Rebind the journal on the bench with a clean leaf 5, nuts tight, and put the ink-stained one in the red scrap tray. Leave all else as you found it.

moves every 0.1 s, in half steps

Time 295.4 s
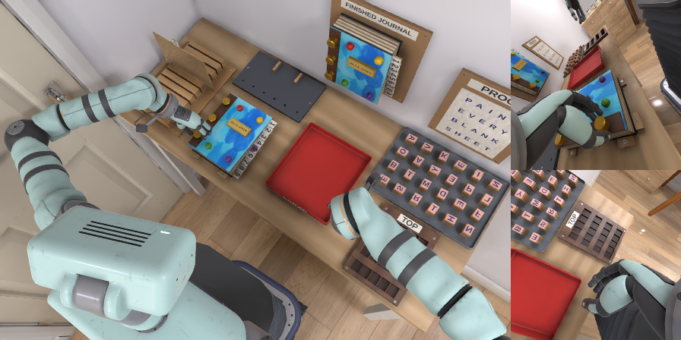C568 R516716307461571559539570441020t512524604i520555605m505556605e560652234 L428741374500600500405500532026t513480604i520441605m505441605e342691351

L501496496500610500500t500496501i500503501m500504501
L501498496502612501500
L501496498501562503500t500495500i499504500m500504500
L499496497501472503500t500495499
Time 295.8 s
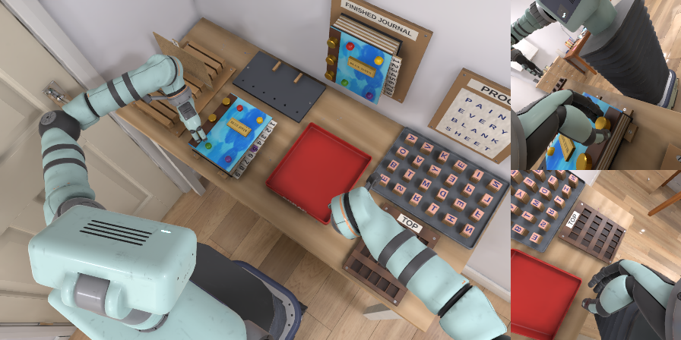C568 R516716307461571559539570441020t512524604i520555605m505556605e559652234 L428741374501600500448501585020t513478605i520444606m505445605e355696358

L497498495499410502500t501487496i499506498m500505498
L495496496500392500500t502479492i499509497m500508496
L497496497502390501500t504477491i499510497m500510496
L499498497502392501500t505477491i498512496m500511495
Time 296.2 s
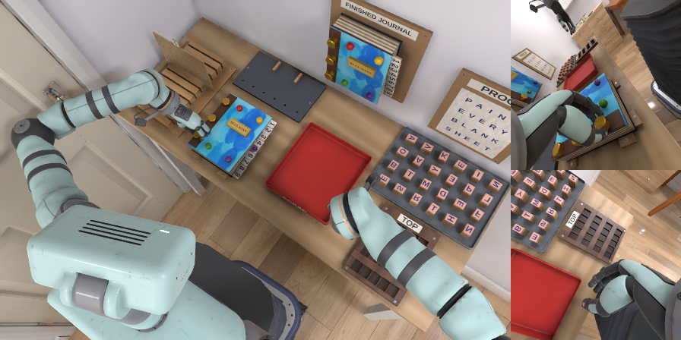C568 R516716307461571559539570441020t512524604i520555605m505556605e559652234 L428741374500600500404500527015t510474604i520445605m505446605e341690350

L501496498500392500500t506477491i498513496m500512495
L499496496500394500500t506478492
L500498494500396500500t505480492i498512496m499509496e497506497
L502498494501394498500t505482494i498510497m499508497
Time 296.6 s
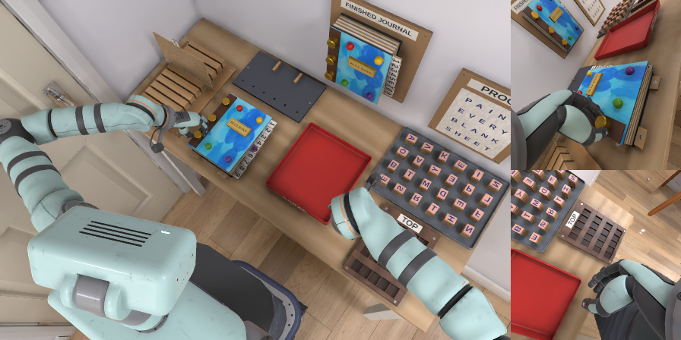C568 R516716307461571559539570441020t512524604i520555605m505556605e560652234 L427742374498600500414499449015t511474604i521446605m505447604e336684347

L501496496501390498500t505484494i498509497m500507497
L503496497503390499500t505485495
L503496499502390501500m500506498
L503496499502390501500i498509498
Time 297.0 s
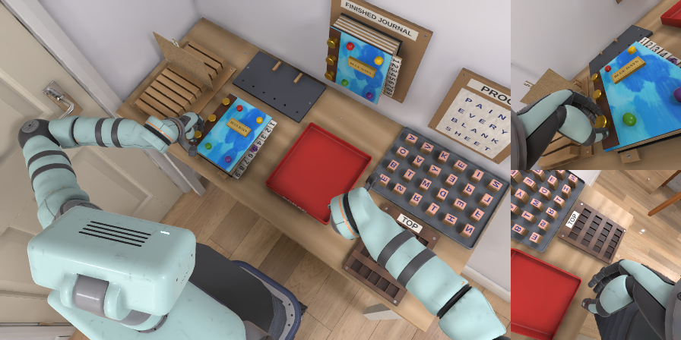C568 R516716307461571559539570441020t512524604i520555605m505556605e560652234 L427742373500600499480499402015t513475604i520445605m505447604e347696354

L504496499504412501500t502491498i499505499m500503499
L504494499504454501500t500499500i500501500m500499500
L502496501502506501500t500501500i500499500m500499500
L500498500500560500500i500498500m500498500
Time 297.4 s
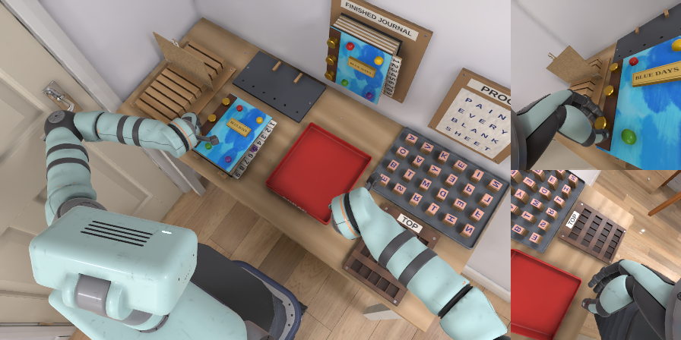C568 R516716307461571559539571441020t512524604i520555605m505556605e560652234 L428741373500600500514500401018t511477604i520445605m505446605e357698358

L499496497500596500500t501501500i500497500m500498500
L499496497501610498500t501502500i500497500m500497500
L498496499501612498500
L500496500501610498500m501498500
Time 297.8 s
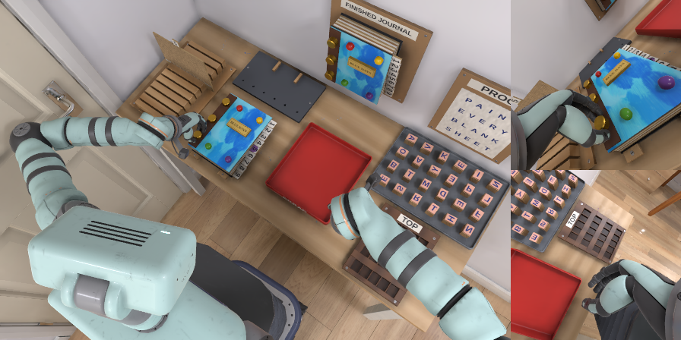C568 R516716307461571559539571441020t512524604i520555605m505556605e560652234 L427742373499600499441499419023t512479604i520442605m505443605e340692349

L501496498501610498500t500502500
L500496500501606498500
L499496504501602498500
L499496502501606498500m500499500
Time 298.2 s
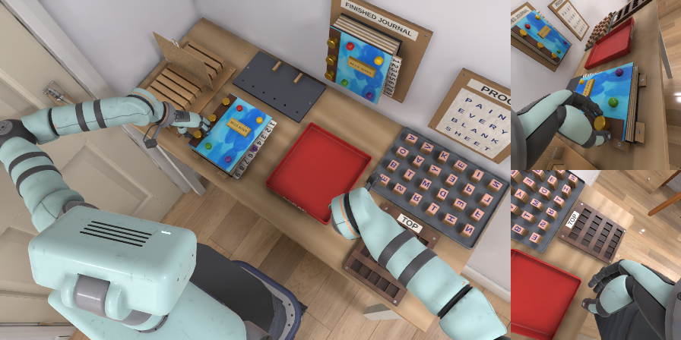C568 R516716307461571559539571441020t512524604i520555605m505556605e560652234 L427742374499600500401499487026t512480604i520441605m506442605e337685348

L501496498499610497500
L501494496499610497500
L501496496500610500500t500495500i500504500m500504500
L501498496499610502500i500505500
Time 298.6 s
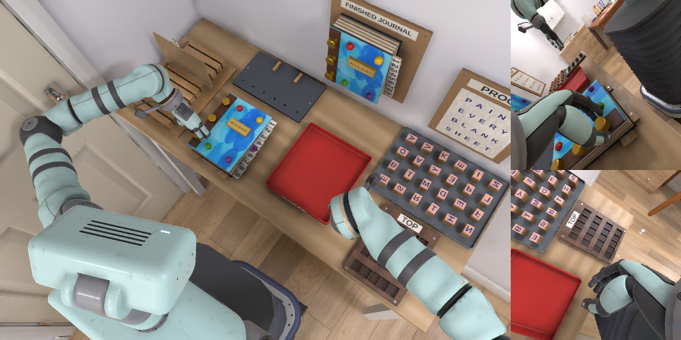C568 R516716307461571559539570441020t512524604i520555605m505556605e560652234 L428741374501600500424501565025t512480604i520442605m506442605e348694355

L501496498501594503500t500495500i500505500m500504500
L501496498502552501500t501496499i499502499
Lt502481494i498509497m499508497
Lt503469486i497515494m499513493
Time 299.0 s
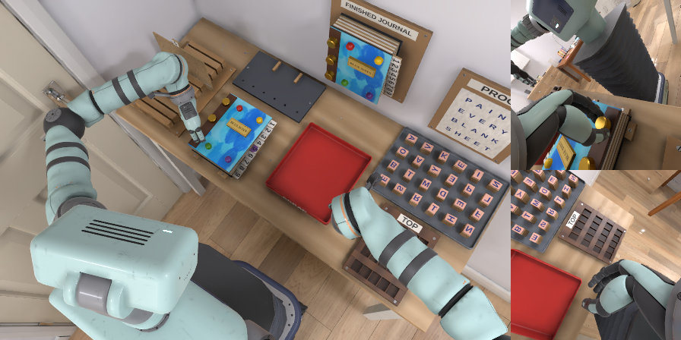C568 R516716307461571559539571441020t512524604i520555605m505556605e560652234 L428741374501600499458501591017t513476604i520445605m505446605e358696360

Lt503469486
L499496497501482503500t504471487i498515495m500512495
L499496497499440502500t504474488i499514495
L499496496500406500500t503481493i499510497m500509497
